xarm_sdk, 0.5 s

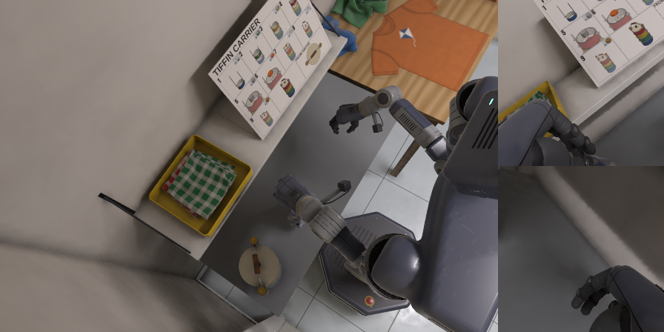R 393 -239 163, 0 10 -99, 89 46 5, 28, tips 15 25 125, 24 68 125, 6 69 125, -10 40 66, -22 39 60. L 391 121 425, 21 -18 -96, -95 18 -24, 0, tips 14 -39 125, 24 -50 126, 6 -50 125, -11 -43 56, -22 -42 51. Base. Camera 206 372 1484, 29 -21 -93, -82 -56 -13
right.set_servo_cartesian([392.7, -238.8, 162.9, 177.1, -5.3, 117.8])
right.set_gripper_position(248)
right.move_thumb(14.9, 25.3, 124.6)
right.move_index(23.8, 68.1, 125.2)
right.move_middle(6.3, 68.5, 125.2)
right.move_ring(-10.0, 40.5, 65.5)
right.move_little(-21.6, 39.0, 59.7)
left.set_servo_cartesian([391.4, 121.2, 425.5, -165.9, -7.6, -102.4])
left.set_gripper_position(0)
left.move_thumb(14.1, -38.8, 124.9)
left.move_index(24.2, -50.2, 125.7)
left.move_middle(6.1, -49.9, 124.5)
left.move_ring(-10.5, -43.0, 55.8)
left.move_little(-22.1, -41.7, 50.7)
base.move(0.0, 0.0, 0.0)

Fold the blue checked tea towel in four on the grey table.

right.set_servo_cartesian([392.6, -238.7, 163.0, 177.1, -5.3, 117.8])
right.set_gripper_position(252)
right.move_thumb(14.5, 24.8, 124.6)
right.move_middle(6.2, 68.7, 125.2)
right.move_ring(-10.0, 40.6, 65.0)
right.move_little(-21.2, 38.8, 59.0)
left.set_servo_cartesian([391.3, 121.6, 427.2, -165.7, -7.4, -102.1])
left.move_thumb(17.2, -59.7, 117.0)
left.move_index(20.8, -40.3, 121.4)
left.move_middle(5.5, -43.3, 120.7)
left.move_ring(-10.7, -43.3, 55.6)
left.move_little(-21.5, -41.8, 51.3)
base.move(0.0, 0.1, 0.0)
